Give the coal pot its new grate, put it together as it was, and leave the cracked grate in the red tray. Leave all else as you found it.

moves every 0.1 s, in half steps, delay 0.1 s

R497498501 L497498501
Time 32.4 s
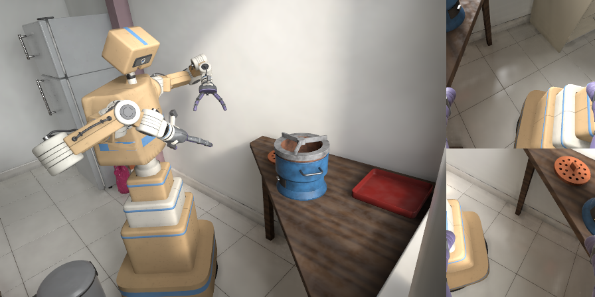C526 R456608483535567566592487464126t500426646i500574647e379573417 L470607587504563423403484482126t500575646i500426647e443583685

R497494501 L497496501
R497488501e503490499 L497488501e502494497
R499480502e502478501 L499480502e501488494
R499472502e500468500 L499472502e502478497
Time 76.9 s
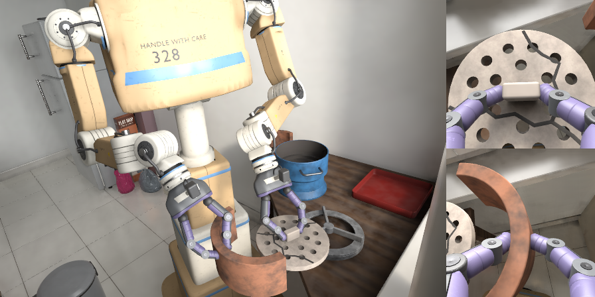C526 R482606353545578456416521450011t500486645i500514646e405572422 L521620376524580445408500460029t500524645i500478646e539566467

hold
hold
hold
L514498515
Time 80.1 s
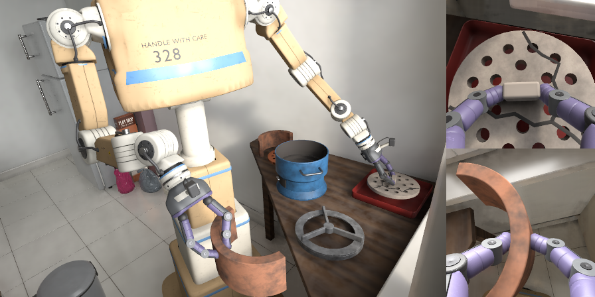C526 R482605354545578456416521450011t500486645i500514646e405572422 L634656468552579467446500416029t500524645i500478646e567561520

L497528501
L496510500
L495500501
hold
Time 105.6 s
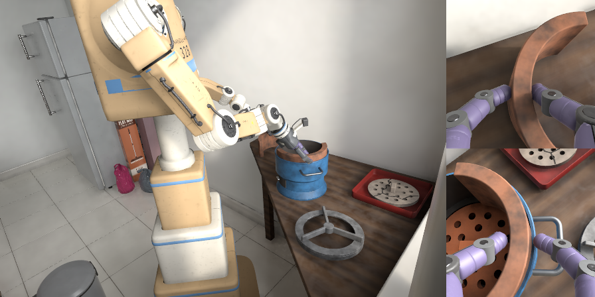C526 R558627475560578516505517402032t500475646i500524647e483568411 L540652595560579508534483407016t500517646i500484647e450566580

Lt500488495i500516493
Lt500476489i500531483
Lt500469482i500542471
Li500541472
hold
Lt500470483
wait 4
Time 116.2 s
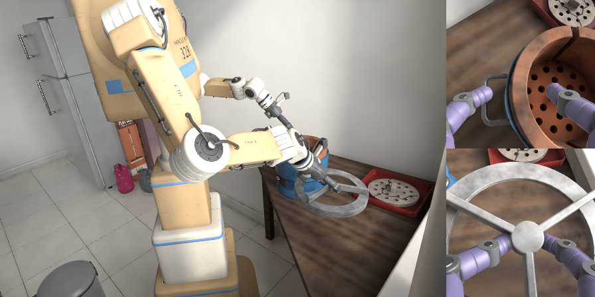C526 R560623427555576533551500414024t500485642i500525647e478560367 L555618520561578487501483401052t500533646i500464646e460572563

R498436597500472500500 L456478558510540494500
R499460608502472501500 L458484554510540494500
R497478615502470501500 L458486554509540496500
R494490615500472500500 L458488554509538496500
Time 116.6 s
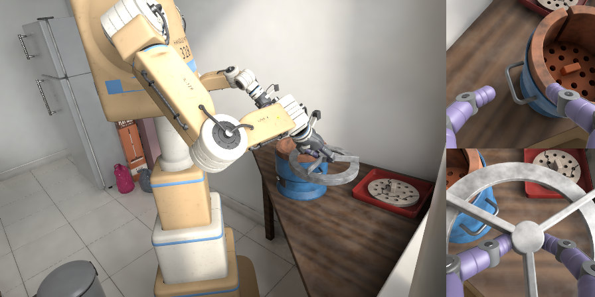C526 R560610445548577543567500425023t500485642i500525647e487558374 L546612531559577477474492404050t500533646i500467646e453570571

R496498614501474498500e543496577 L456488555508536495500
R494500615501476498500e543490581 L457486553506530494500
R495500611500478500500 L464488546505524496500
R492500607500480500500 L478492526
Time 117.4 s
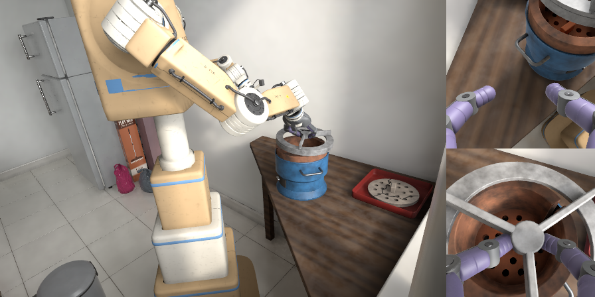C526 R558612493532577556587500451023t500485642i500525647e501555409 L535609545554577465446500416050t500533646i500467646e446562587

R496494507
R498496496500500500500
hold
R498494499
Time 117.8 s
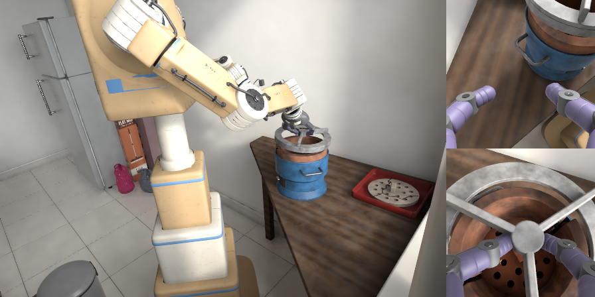C526 R558612495532577556587500451023t500485642i500525647e501554410 L535609545554577465446500416050t500533646i500467646e446562587

R498494499501502498500
R493496500495506492500
R487504502490510485500
R487522502491510488500
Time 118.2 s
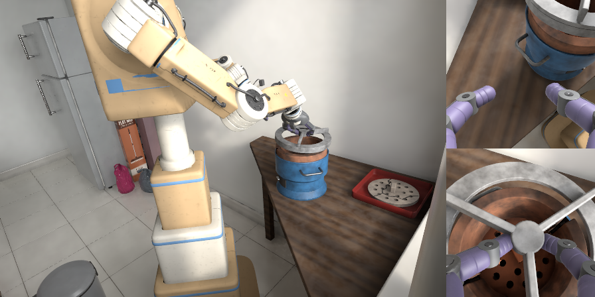C526 R558612495534577554586497450023t500485642i500525647e501555410 L535609545554577465446500416050t500533646i500467646e446562587

R491540499495506492500e491508511
R495538497498502496500e496502511
R498524496e498500508
Re499500506
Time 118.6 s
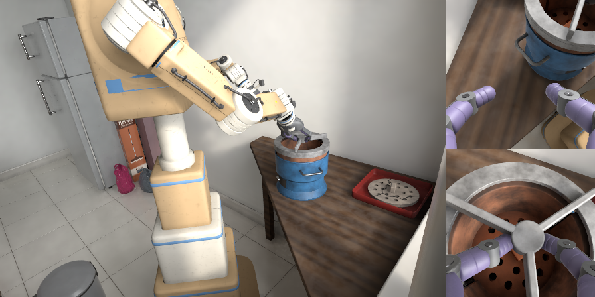C526 R557620496541577549584490446023t500485642i500525647e498557412 L535609545554577465446500416050t500533646i500467646e446562587

R497500498
R497496498
hold
R498498496t500520489i500468486
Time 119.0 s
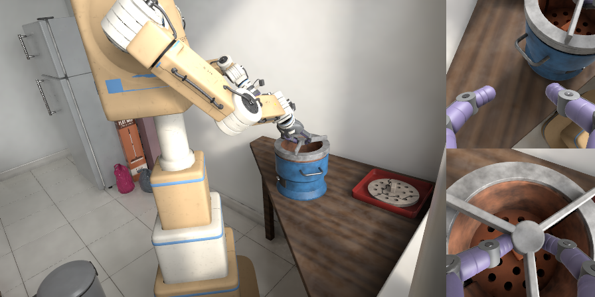C526 R557621496541577549584489446023t500486642i500526647e498557412 L535609545554577465446500416050t500533646i500467646e446562587

Rt500507497i500488497
Rt500499500i500501500
Rt500497500i500503500
Rt500496500i500504500
Rt500479503i500515499
R498498499t500477503i500513499
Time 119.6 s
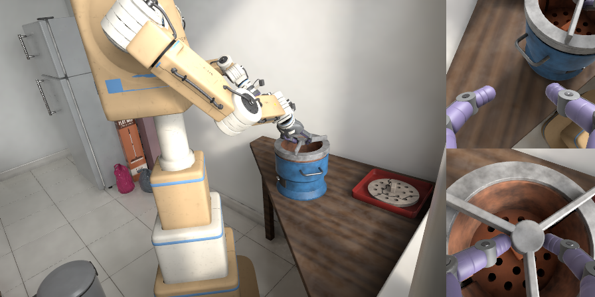C526 R557621496541577549584489446030t500482642i500529648e498557412 L535609545554577465446500416050t500533646i500467646e446562587

Rt500483502i500509499
Rt500493501
hold
R497492498
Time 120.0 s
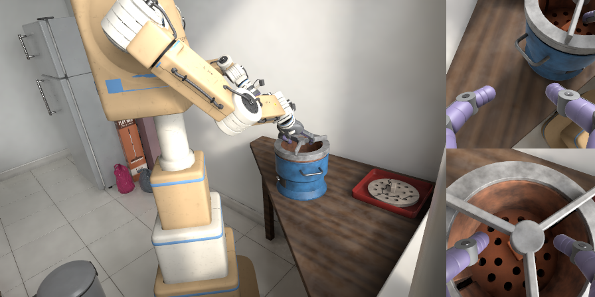C526 R557621496541577549584489446065t500460645i500541647e498557413 L535609545554577465446500416050t500533646i500467646e446562587

R497470498i500499500
R496446495
R490428482e510496471
R478424466e507500457
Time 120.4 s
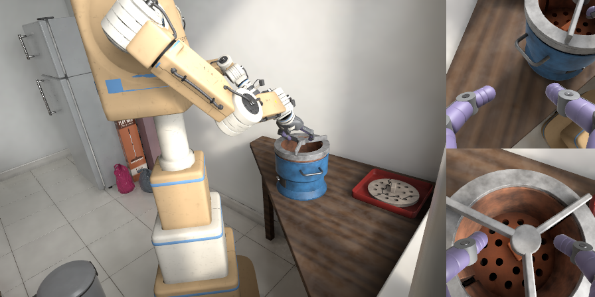C526 R556616496541577549584489446066t500459646i500541647e498557411 L535609545554577465446500416050t500533646i500467646e446562587

R465440445e491508444
R454460429e479516434
R449478421e472516430
R452490425e470514433
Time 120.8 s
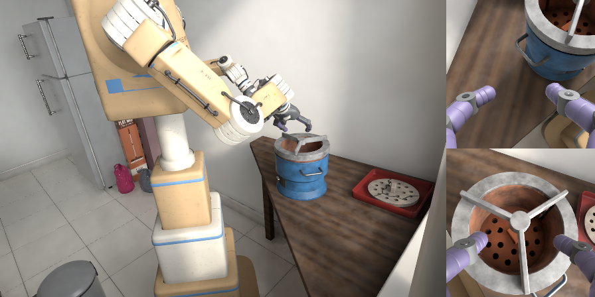C526 R550604486542576549584489446065t500459646i500541647e496559399 L535609545554577465446500416050t500533646i500467646e446562587

R459496436e473508444 L498496499
R467498453e481504458
R481498473
hold
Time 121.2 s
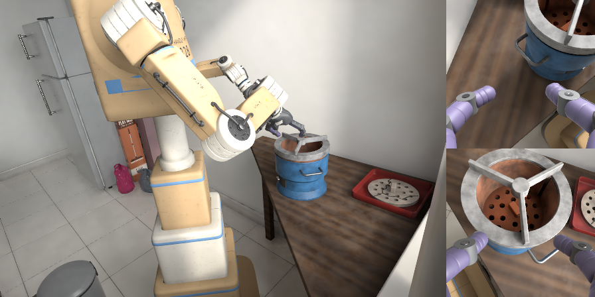C526 R542603473542576549584489446065t500459646i500541647e491561387 L535609545554577465446500416050t500533646i500467646e446562588

hold
hold
hold
hold
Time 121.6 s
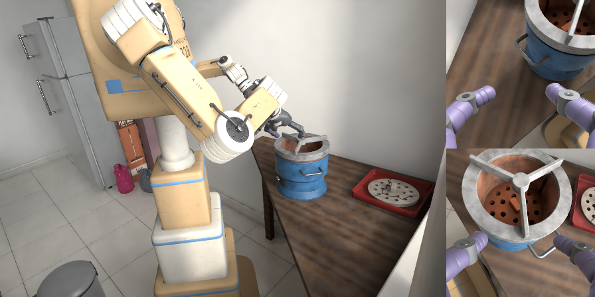C526 R541603472541577549584489446065t500459646i500541647e490561385 L535609545554577465446500416050t500533646i500467646e446562588

R498498496
hold
hold
hold
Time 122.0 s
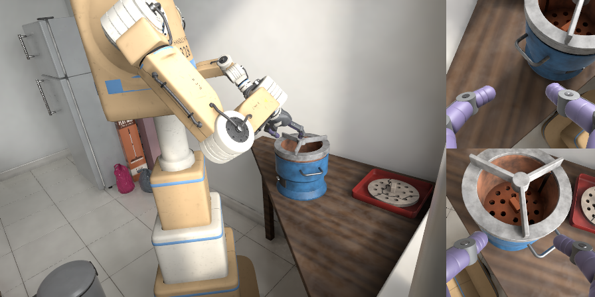C526 R541603472541577549584489446065t500459646i500541647e490561385 L535609545554577465446500416050t500533646i500467646e446562588

hold
hold
hold
hold
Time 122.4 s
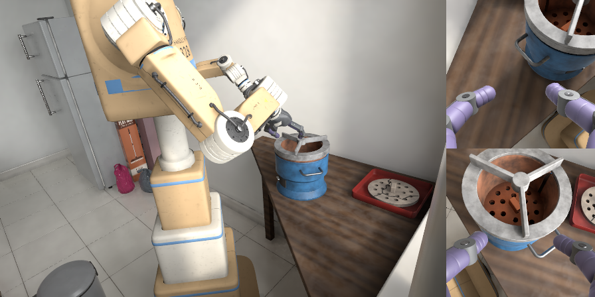C526 R541603472541577549584489446065t500459646i500541647e490561385 L535609545554577465446500416050t500533646i500467646e446562588

done
